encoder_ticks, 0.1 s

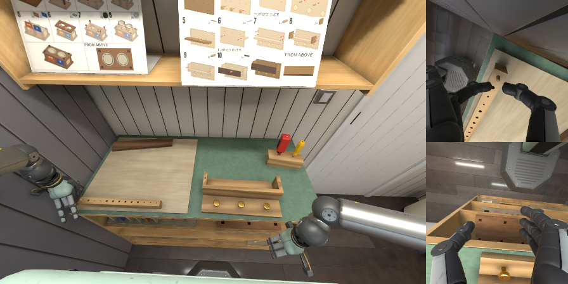R joints 43 67 -89 128 -64 -39 40, 261 -279 901, -1 0 -100, -20 98 0, 83, tips 0 -51 145, 23 50 147, 0 49 147, -23 50 147. L joints 83 75 -119 69 -57 11 -72, 406 639 938, -3 -2 -100, 94 34 -3, 16, tips 0 18 129, 23 -101 131, 0 -16 131, -23 -101 130. Torso joints 917. Base. Head 2 47. Camera 133 5 1643, 68 3 -73, 4 -100 0
2536,2805,1040,3501,1320,1607,2504,83,0,-51,145,23,50,147,0,49,147,-23,50,147,2989,2898,691,2837,1404,2176,1229,16,0,18,129,23,-101,131,0,-16,131,-23,-101,130,917,0,0,2048,2074,2583

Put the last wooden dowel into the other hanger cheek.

2536,2805,1040,3500,1319,1607,2505,83,0,-51,145,23,50,147,0,50,147,-23,50,147,2975,2889,691,2828,1418,2181,1232,16,0,18,130,23,-103,129,0,-16,131,-23,-103,129,917,0,0,2048,2073,2583
